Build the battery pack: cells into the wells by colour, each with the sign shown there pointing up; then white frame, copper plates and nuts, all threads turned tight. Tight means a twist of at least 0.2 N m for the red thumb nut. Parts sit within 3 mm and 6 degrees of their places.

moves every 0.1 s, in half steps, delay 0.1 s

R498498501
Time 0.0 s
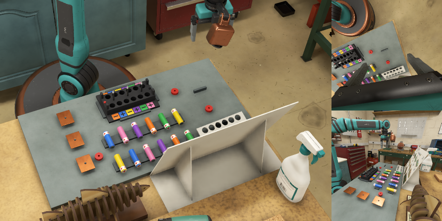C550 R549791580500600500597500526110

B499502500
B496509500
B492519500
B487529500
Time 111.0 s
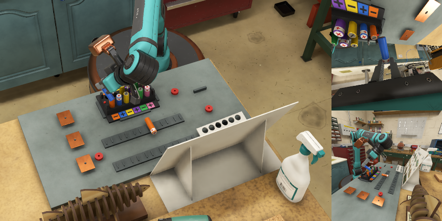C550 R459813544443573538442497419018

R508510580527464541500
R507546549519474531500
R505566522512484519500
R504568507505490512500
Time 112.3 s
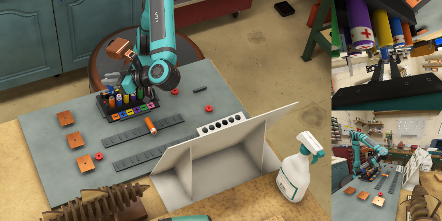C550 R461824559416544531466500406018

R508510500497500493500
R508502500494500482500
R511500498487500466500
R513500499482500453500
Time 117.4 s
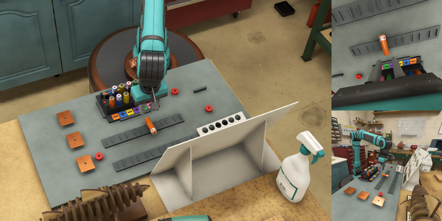C550 R498833533496600508409500458029

R501562502
R501558502498500500497
R501538504
R501520502498500500497
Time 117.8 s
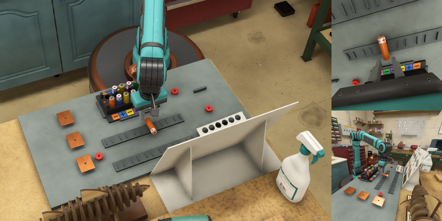C550 R498842533496600508409500458026

hold
R501500502500500500497
R500498502
R500498502500500500497
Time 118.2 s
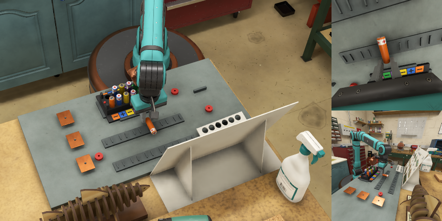C550 R498845533497600508409500458020

hold
R501498502500500500497
hold
hold
hold
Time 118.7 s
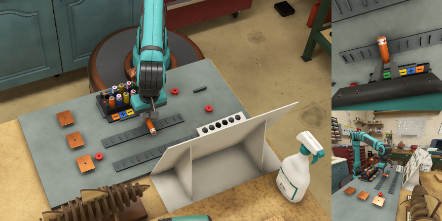C550 R498845533497600508409500458018

R497470505
R489444512501498502500
R467414527505496503500
R444402546513494507500
R421400563520492511500
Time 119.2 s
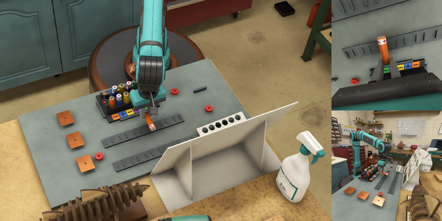C550 R496838535496600509410500457018

R407406572527488517500
R398420576536484523500
R391434579543480529500
R389444578550478532500
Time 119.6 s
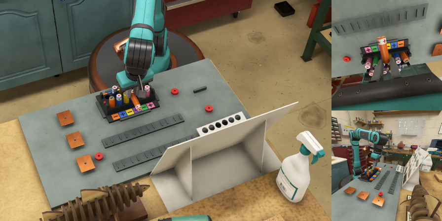C550 R482823545488597521412499452018

R387452578553478535500
R395460572555476538500
R403474561556476540500
R433504540553474544500
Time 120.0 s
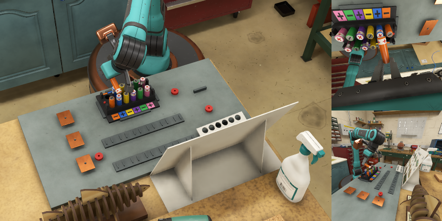C550 R464815557467584543419499441018

R461534515551476543500
R489550495544478539500
R503550488535482533500
R504534491522488522500
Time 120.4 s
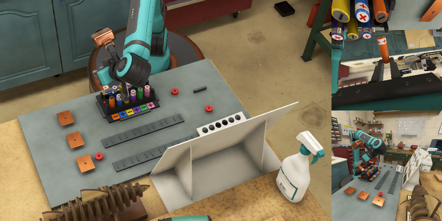C550 R456818561444560558428500431018

R504516499
hold
hold
hold
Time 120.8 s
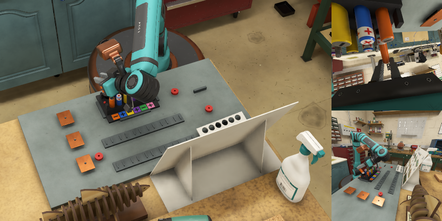C550 R456823560436548560432500427018

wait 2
R503512503
R505524503
R508528502
R509520498
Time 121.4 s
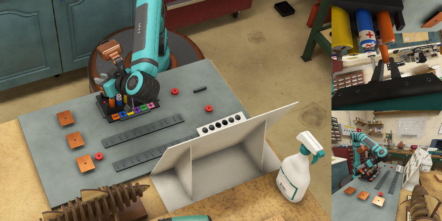C550 R456825560436549560432500427018

R512506495
R512498493
R512496493502500500500
R510498494501500502500
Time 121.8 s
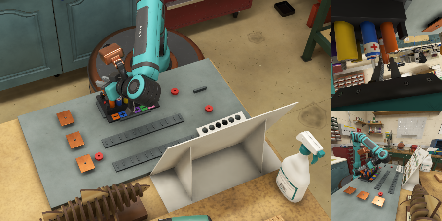C550 R457827559436548560432500427018

R507500496499500498500
R507502496490500489500
R507502496477498474500
R509502496466498463500
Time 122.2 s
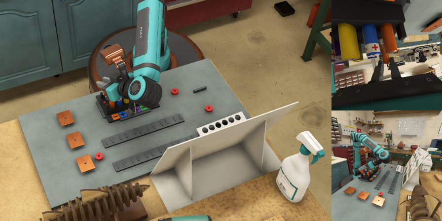C550 R458827558436548560431500427018

R509504496457498455500
R511504496452500450500
R511502496451500447508
R512502495449500445500
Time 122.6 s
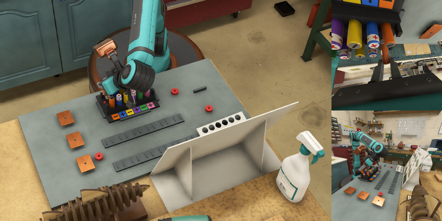C550 R459827558449572547432500427018

R512500495447500444500
R511498496448500442500
R509498496446500442500
R509498496447496444500
